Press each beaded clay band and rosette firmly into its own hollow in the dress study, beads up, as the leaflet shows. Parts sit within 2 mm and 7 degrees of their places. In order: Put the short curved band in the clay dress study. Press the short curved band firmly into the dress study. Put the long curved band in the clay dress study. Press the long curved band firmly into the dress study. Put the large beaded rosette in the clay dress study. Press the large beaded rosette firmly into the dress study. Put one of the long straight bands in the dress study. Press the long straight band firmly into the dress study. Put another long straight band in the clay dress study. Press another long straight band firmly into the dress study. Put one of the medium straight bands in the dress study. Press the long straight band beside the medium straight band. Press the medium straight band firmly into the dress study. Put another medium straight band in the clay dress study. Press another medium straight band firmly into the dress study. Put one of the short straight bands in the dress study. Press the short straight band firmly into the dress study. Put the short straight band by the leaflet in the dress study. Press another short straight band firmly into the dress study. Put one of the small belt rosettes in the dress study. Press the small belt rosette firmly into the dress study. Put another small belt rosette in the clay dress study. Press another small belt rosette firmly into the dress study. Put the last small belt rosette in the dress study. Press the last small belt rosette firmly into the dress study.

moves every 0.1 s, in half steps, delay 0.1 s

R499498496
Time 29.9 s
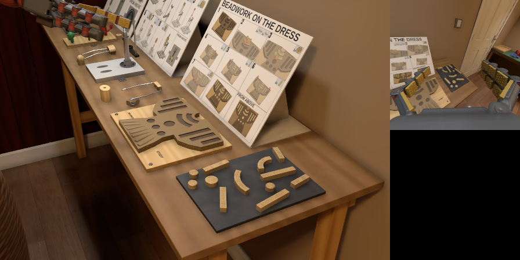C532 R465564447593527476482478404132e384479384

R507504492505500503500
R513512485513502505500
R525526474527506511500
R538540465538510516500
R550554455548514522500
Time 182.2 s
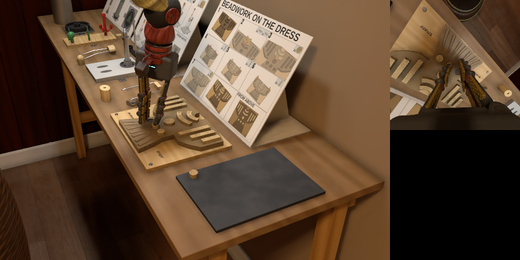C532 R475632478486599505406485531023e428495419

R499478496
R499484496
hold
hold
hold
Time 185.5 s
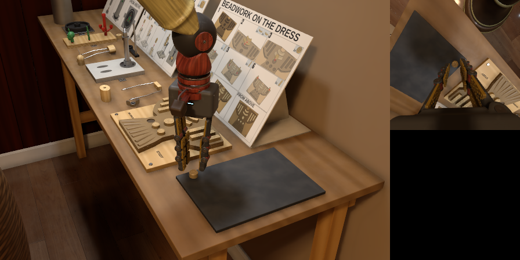C532 R502632430500600500405500531029e435489397

hold
hold
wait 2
R498506500
R498516500
R498520500
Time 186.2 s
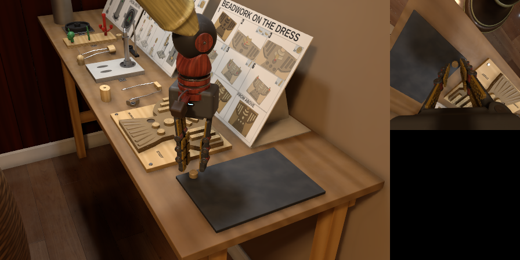C532 R502632430500600500405500531029e434490397

R500516500
R500510500
R498506498
hold
hold
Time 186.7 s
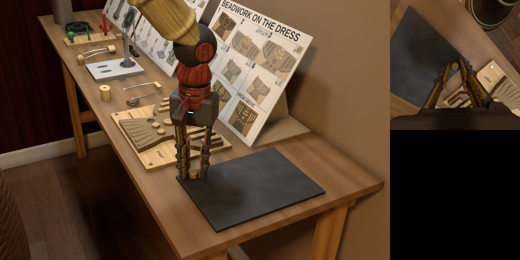C532 R502637430500600500405500531029e436493398

R498496500500500500471
hold
hold
R498498498
hold
hold
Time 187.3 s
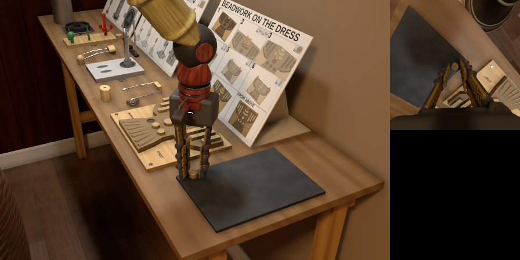C532 R502637431500600499405500531026e436493398

hold
hold
hold
hold
R500480498
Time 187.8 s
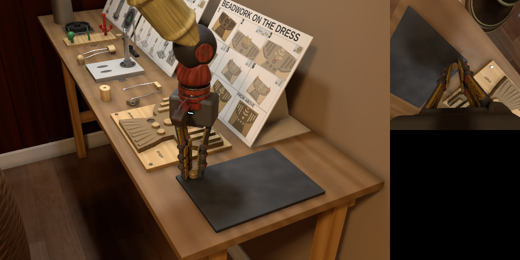C532 R502637430500600499405500531018e436493398

R497460503
R489442523
R475440546
R462456570
R453476588
